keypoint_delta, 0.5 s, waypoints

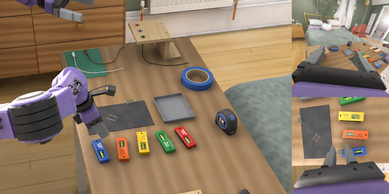R -92 987 1056, 38 91 15, 36 1 -93, 29. L -172 797 1433, 96 10 -28, -28 5 -96, 94. Camera 1038, 2 63 78, 100 -4 0

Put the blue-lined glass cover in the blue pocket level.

R510515440502501495499501503 L500500500500501501500501501
